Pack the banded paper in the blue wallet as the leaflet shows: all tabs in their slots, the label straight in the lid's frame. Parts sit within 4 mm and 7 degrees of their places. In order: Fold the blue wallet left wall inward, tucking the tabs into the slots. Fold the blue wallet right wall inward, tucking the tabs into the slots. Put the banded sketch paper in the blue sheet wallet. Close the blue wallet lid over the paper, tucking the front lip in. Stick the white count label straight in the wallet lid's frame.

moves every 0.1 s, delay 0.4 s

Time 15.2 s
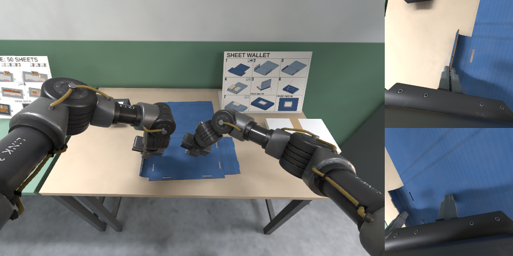C548 R492674365464590526591540487000e570604315 L447667362459585533591542504002e430572326 E500548

hold
L500502501500500498520
L497504501500500492500
L495507501500500485520
L495511501500500481500
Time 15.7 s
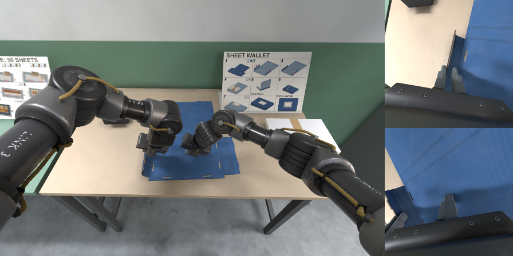C548 R492674365464590526591540487000e569603315 L451664362458585533590543504014e436566327 E500548

L499515501501500479500
L502517500501500479500
L503516501501500479500
R498509499 L503513501500500480500
R497510499 L504508501500500480500
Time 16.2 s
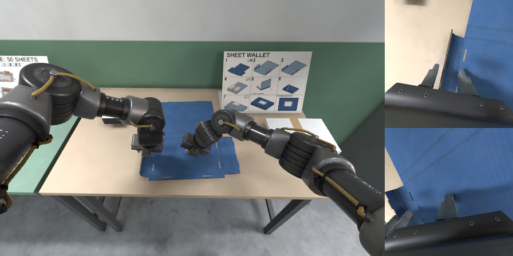C548 R492673365464590526591540487000e569603315 L450666362473590533596527504048e423565327 E500548

L507502501501500479500
L509497501501500479500
L510492502501500481500
L512491502501500483500
L512491503501500485500
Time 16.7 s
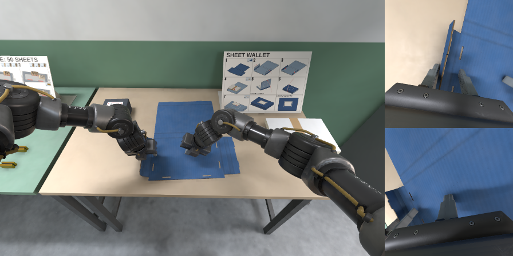C548 R492674365464590526591540487000e569603315 L451673362508594534599490505048e401570321 E500548

L514494503501501486500
L515497502500501488500
L514500502500500491500
L513501502500500494490
hold
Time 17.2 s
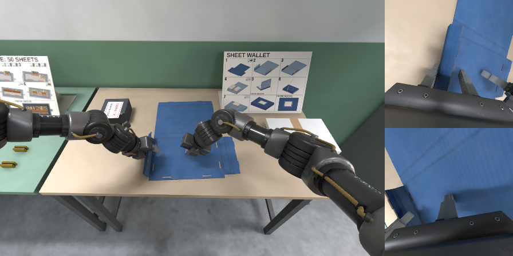C548 R492674365465590526591540487000e569603315 L457668363535587536592461505049e387574314 E500548

hold
hold
L503501501500500499500
R498509499 L500502501500501502500
R499509499 L498503501499501507495
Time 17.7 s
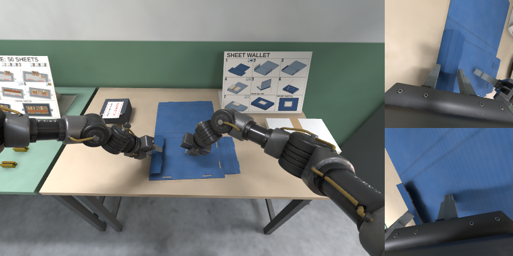C548 R492674365465590526591539487000e569603315 L460668363542583537588453504042e384576312 E500548

R500508499 L497504501499500513500e518488513
R501508499 L497504501499500515495e526486517
R502507499 L495504501499500516500
L494504501499500513496
L493504501499500510500
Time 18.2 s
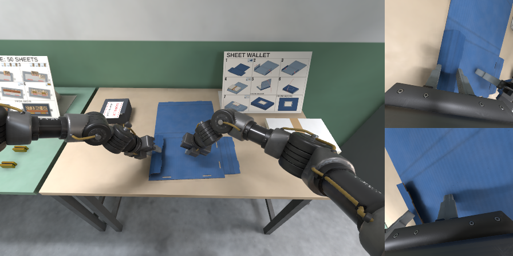C548 R492673365464590526591540487000e569603315 L459668363537586536591459504037e386575313 E500548

L493504501500500508496
L494504501500500506500
L495505501499500507495
L495506501499499510500
L497507501499499513495
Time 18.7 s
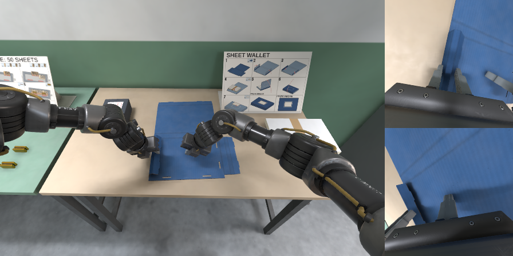C548 R492674365464589526591541488000e570604315 L457669362518592535598479504027e396570319 E500548

L498507501499500515500
L500508501499500513500
L500508501
L500510501500500502492
L499511501500500498500
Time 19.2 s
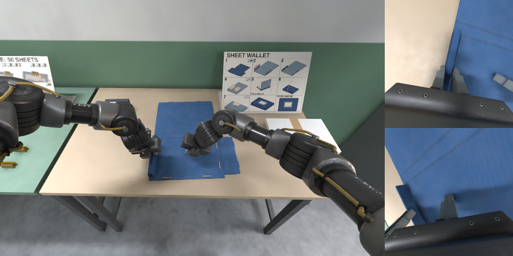C548 R492674365464589526591541488000e570604315 L456670362504594535600494505020e404569322 E500548

R501507499 L498514501500500497500
L498516500499500498500
L499516500
hold
hold
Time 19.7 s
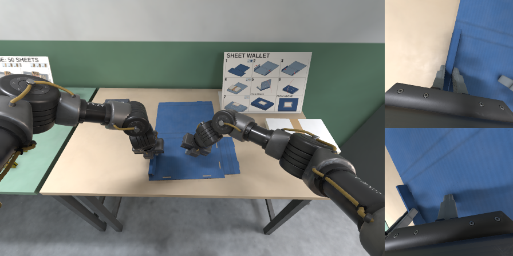C548 R492674366464589527591541488000e570604315 L456671363497594535600501505019e411569325 E500548

hold
hold
R495499496499501504500
R487491491499503508500
R476483485499504513500
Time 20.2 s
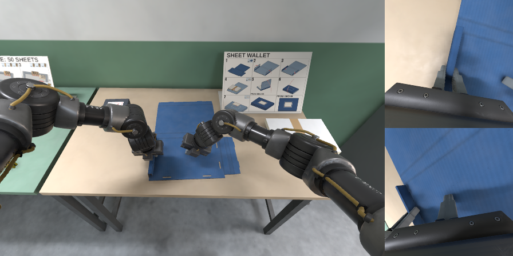C548 R492674365464589526591540487000e570604315 L456674363498594535600500505016e410571324 E500548

R471478483499505515500
R464481479499505518500
R459485476499506520500
R457489475500506519500
R458491474500506517500
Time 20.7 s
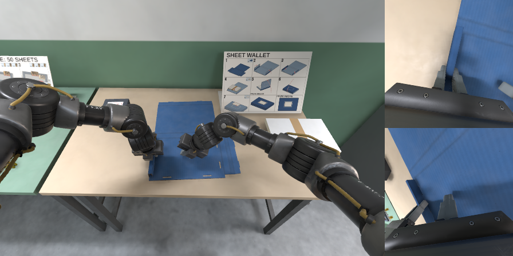C548 R486669361454585527584551483000e572606313 L456673362498594535600500505016e410571324 E500548

R462495477500505515500
R467499480500504512500
R472501484500502507500
R481504488
R490508493
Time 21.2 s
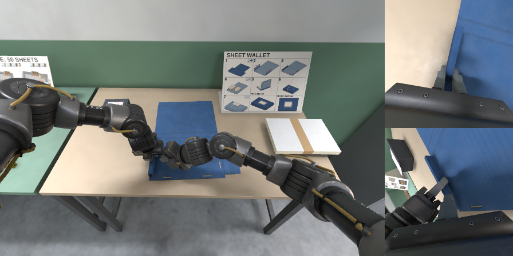C548 R467662349434568533563573475000e572618304 L456674362498594535600500504016e410571324 E500548

R497511498
R501511501
R501510501
R500508501
R500509500
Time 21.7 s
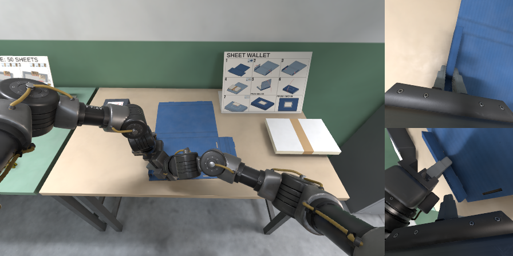C548 R456664342429562534556579473000e566625298 L456674362498594535600500505016e410571324 E500548

hold
L500505500499500500514
R500505501 L500500500
R501502501 L499496500
R504494501 L500495500500500500500
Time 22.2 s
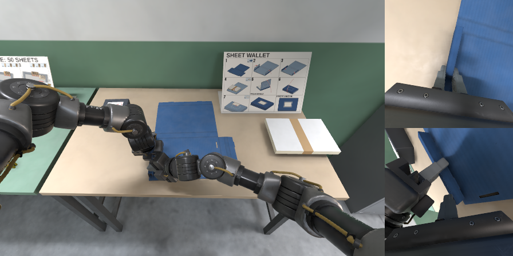C548 R456666342429561535555579474000e566626297 L456674363498594535600500505016e410571324 E500548

R510486502
R524481506500498496500 L500499500
R534483510500497494500
R527490509500498495500
hold
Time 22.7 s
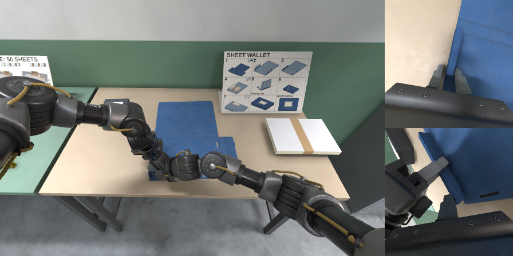C548 R457664341429562534556579474000e567626296 L456672362498594534600500505030e410570323 E500548

hold
hold
hold
R503493497500499497500 L502496500
R507486495500497494500 L503490500
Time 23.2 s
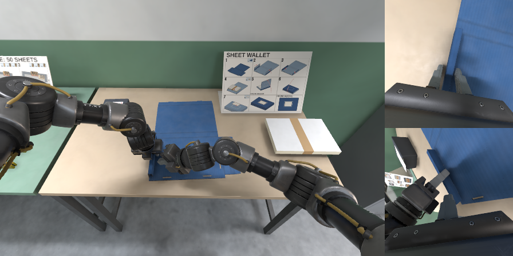C548 R467659344432566533561575475000e574621301 L456672362498594534600500505030e409570323 E500548

R516481496501496491500 L505484500500499498500
R528485499501495490500 L506480500499498496470
R543489505501494488500 L511477501499498495500
R553495510500494486500 L518477502499498494500
R559498514500493484500 L525482502498498493500e507489503
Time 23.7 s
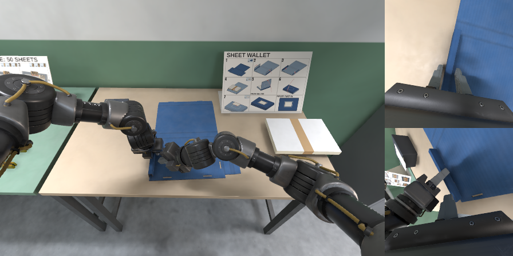C548 R468655343435569531565572477000e574618303 L456670362498594534600500505030e409569323 E500548

R559501515500492483500 L530487502498497491500
R559502516501492483500 L533494502498497491500
R558503516501492483500e524463511 L534497502498496490500
R558506516501492483500e523457512 L534500502498496490500
R558508517501492483540e519461510 L533501502498496489500
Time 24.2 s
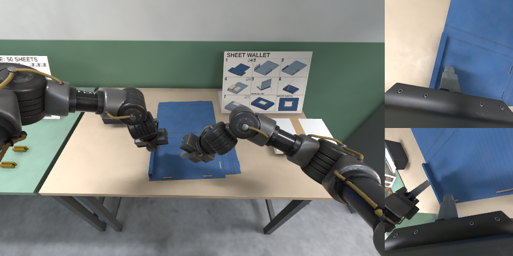C548 R492651347449582526582556486000e584606310 L465659363507594532599490508000e409562324 E500548

R553513517500493484540e512476505 L532504502498497490500
R546516517500493485540 L528506502498497491500
R536519516500494486540 L521510501498497492500
R527518513501495488540 L515511501499497492500
R518514510501496490540 L509510500499498494500
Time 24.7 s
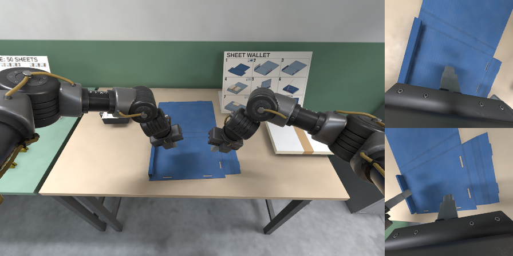C548 R520654355471593523595530499000e596589316 L482658364521593530595473516000e414566325 E500548

R513510507501496492539 L505508500500498495500
R507505504 L503504500500499497500
R504502501
hold
hold
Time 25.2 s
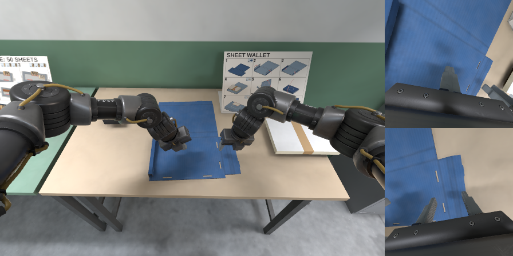C548 R536663362488597521599510509068e595585317 L490663364531591528590462521000e417573324 E500548

hold
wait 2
R499500499
hold
hold
R499500500
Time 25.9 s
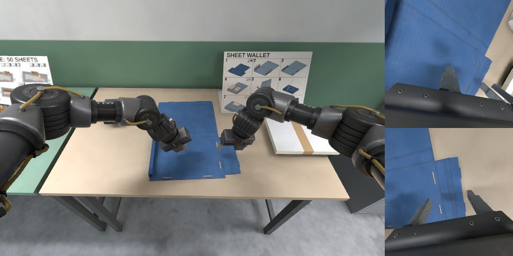C548 R537664363491597522599507510085e595585317 L491664364533590529589460521000e416574324 E500548

hold
hold
R500511499493499499500e489497505 L500509500
R499521498487498498500e476494510 L500518499
R499523499483497498500 L499521499
R499518500484498498500 L499517501
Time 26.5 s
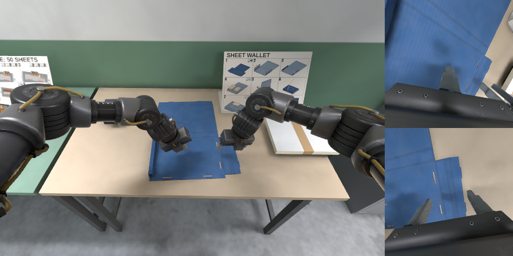C548 R537664363491597522599507510085e594585317 L491664364533590529589461521000e416574324 E500548

R499512499489499499500 L499513500
R499509498 L500508500
R499505499 L500505499
R498503500 L501506499500501500500
R496502500 L501508499
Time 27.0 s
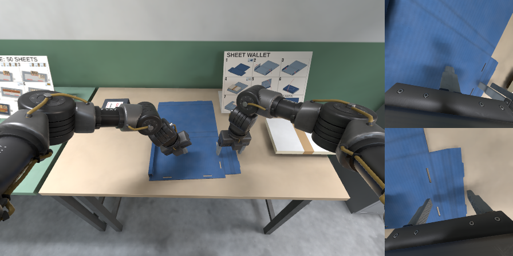C548 R537672362493600501599507512085e583584321 L491671364533590528589461521000e417579323 E500548

R493502500 L501508500
R492502500 L502508500
R490501500501500501500
R491499500505500502500
R491496500511501503500
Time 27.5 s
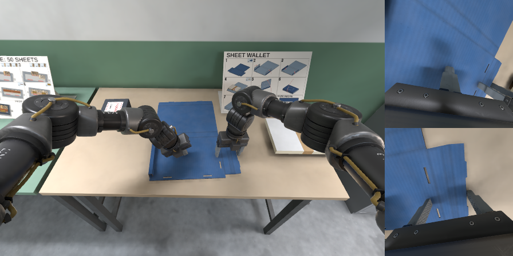C548 R536674363493600498599507512086e578585323 L491674365533590529589460521000e418581323 E500548

R491494501516502505507 L503508500
R490492502518504507500
R490490502518507508500
R489488503516508508500
R488486502510505507500 L502508499
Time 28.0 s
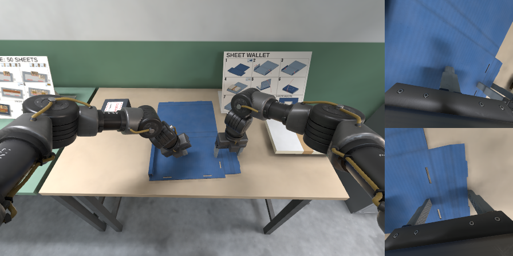C548 R535674363495600505599504511088e581585322 L490674365533590529590461521000e418581323 E500548

R486484501504502506490
R485482500500499506500
R485483499500498506500 L501507499
R486486499
R487490501500499502500
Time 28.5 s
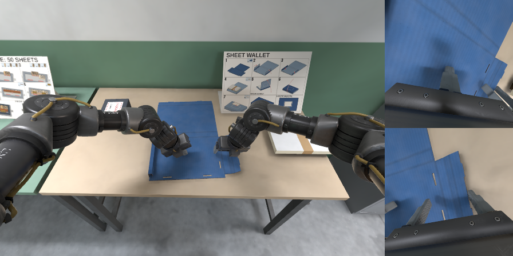C548 R534669364490594534600510503089e595588317 L490674365533590529590461521000e418581323 E500548

R488496506499499499500
R490503510500500496500
R494511509500500493460
R500516505501500491460
R506514502501499491460
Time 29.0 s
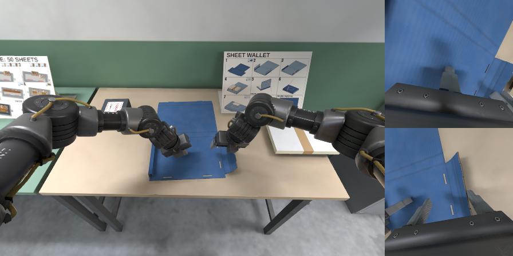C548 R529661363485593534599514504087e595585318 L491674365533590529590460521000e418581323 E500548

R509510501500499492460
R507505501500500494500
R502502501
hold
R500500501500500500488
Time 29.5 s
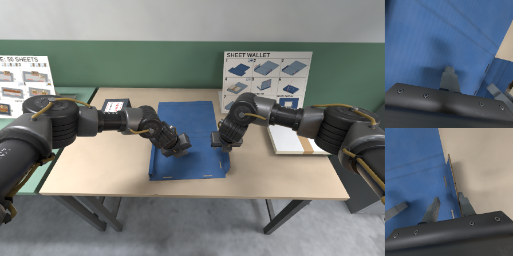C548 R528665366497594534600501504037e586585321 L491674365533590529589460521000e418581323 E500548

hold
hold
hold
R500501501
R503502502500500499500
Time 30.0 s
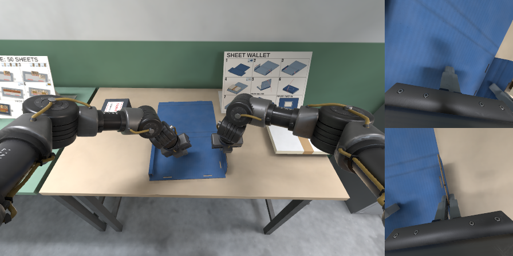C548 R530666366502594534600496504003e584585321 L491674365533590529589460521000e418581323 E500548

R506503502500500497500
R509505502500500495500
R510507502500500494500
R511510502500500493500
R510513502500500492500
R508515502500500491500
R505516502500500492513
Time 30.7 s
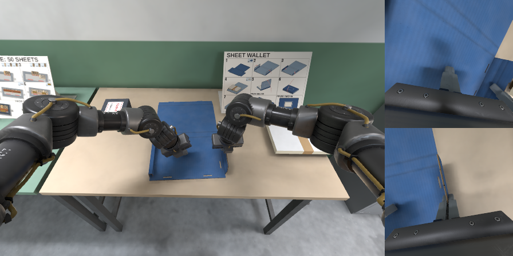C548 R532666366505594535600493505002e583585322 L491674365533590529589460520000e418581323 E500548

R502513501500500495500
hold
hold
R500503501500500502500
R500498501500500508500
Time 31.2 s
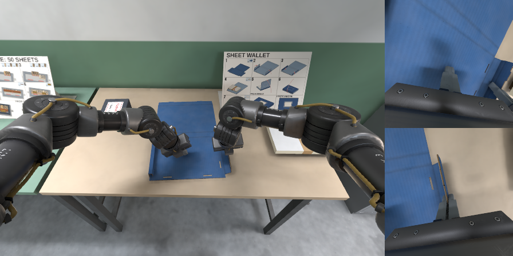C548 R536670366517592535598481504002e577586323 L491674365533590529589460521000e418581323 E500548

R501492501499500515500
R502488501499500520500
R501488501499500521496
R500491501499500518500
R499493501499500515500
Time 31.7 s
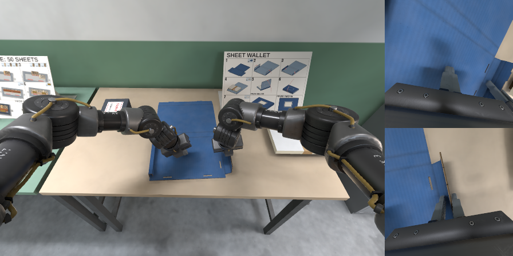C548 R536671366514592535598483504016e580586322 L491674365533590529589460520000e418581323 E500548

R500496502500500509500
hold
hold
R500501500500500500488
hold
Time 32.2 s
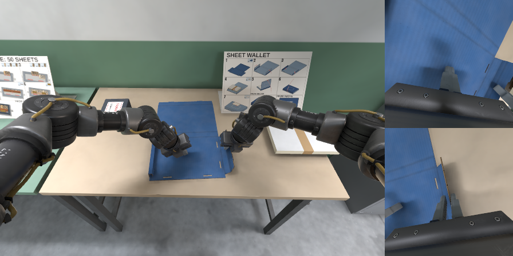C548 R535666366488593534599512504012e599586316 L491674365533590529589460521000e418581323 E500548

hold
hold
R500502501499500499500
R503504501500500494500
R505507501500500487500
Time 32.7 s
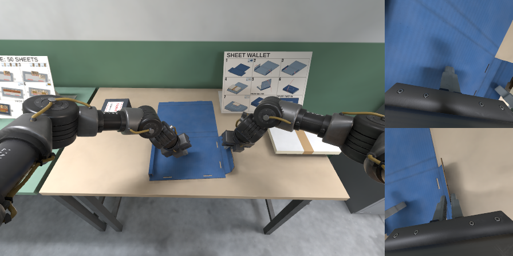C548 R536665366483592534598517504008e601587315 L491674365533590529589460521000e418581323 E500548

R506510501500500482500
R506511501500500480500
R506513501500500479500
R506514501500500479500e452495513
R506514501500500480500e450492512
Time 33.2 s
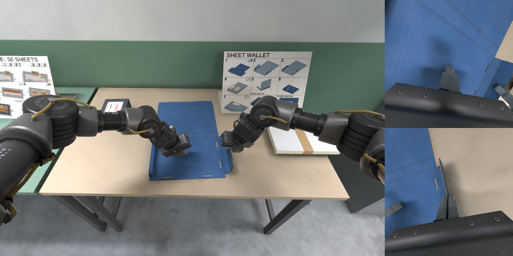C548 R536666366490593534599509504002e597586317 L491674365533590529589460521000e418581323 E500548

R506512501500500481500e450492509
R505511501500500483500e455495505
R505511501500500486500e462500501
R504509501500500492500e477501500
hold
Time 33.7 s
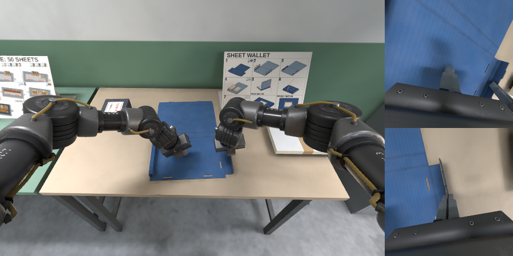C548 R538670366521591536597476504002e576583323 L491674365534590529589460520000e418581323 E500548

hold
hold
hold
R499498501e498495501
R496491500e492484504 L500508499
